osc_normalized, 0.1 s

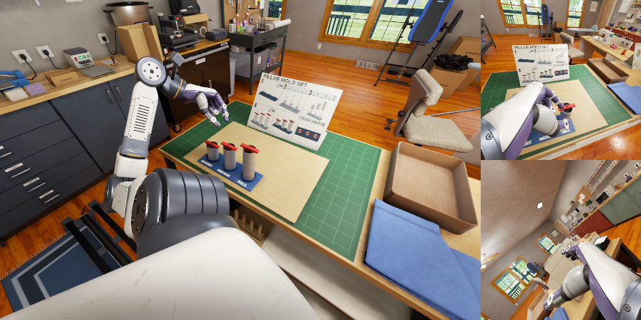R 472 -401 317, 60 80 3, 78 -60 18, 96, tips 15 -12 123, 21 106 124, 4 106 125, -13 107 122, -28 104 102. L 239 555 315, 31 -57 -76, -87 -50 2, 11, tips 15 -28 125, 16 -65 126, 6 -43 74, -10 -40 66, -21 -39 59. Base. Head 65 44. Camera 84 75 626, 30 65 -69, 91 -42 0

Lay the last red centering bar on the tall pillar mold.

done
